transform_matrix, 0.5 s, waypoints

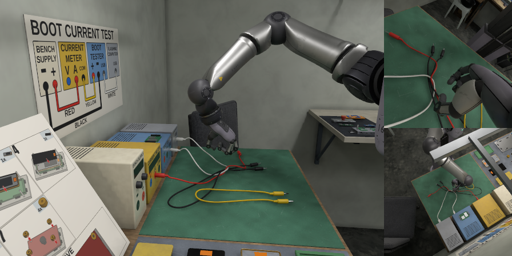R 410 -304 895, 19 -29 -94, -93 25 -27, 14, tips 15 21 90, 14 58 91, 5 36 63, -8 34 55. Base. Camera 557 522 1200, -8 -96 -26, -100 8 -1
matrix: -0.314 -0.930 0.190 0.410 -0.923 0.251 -0.293 -0.304 0.225 -0.267 -0.937 0.895; gripper: 0.014; thumb: 0.015 0.021 0.090; index: 0.014 0.058 0.091; middle: 0.005 0.036 0.063; ring: -0.008 0.034 0.055
base: 0.000 0.000 0.000

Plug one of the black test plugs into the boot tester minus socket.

matrix: -0.775 -0.602 -0.191 0.351 -0.551 0.792 -0.263 -0.337 0.310 -0.099 -0.946 0.886; thumb: 0.015 0.020 0.091; middle: 0.005 0.037 0.062
